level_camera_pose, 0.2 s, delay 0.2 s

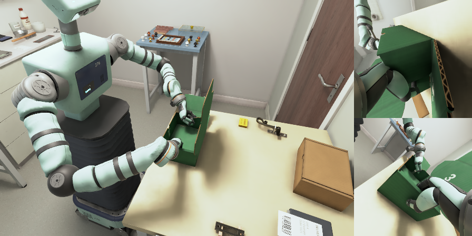R 3 629 541, 12 98 17, 39 -20 90, 4, tips 13 34 102, 18 49 104, 5 51 103. L 94 635 740, 81 55 -20, 25 -1 97, 0, tips 13 -31 91, 16 -43 91, 6 -37 53. Base. Camera 677, 1 63 77, 100 -1 0
R501657385512598517539480590004t500500500i500500500m500500500 L523659435581555480525499597000t500500500i500500500m500500500 B500500500

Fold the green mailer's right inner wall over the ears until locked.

R502659386507600501538497593000t504515494i499485493m500496499 L524660435582553479525500597000t504483488i504515489
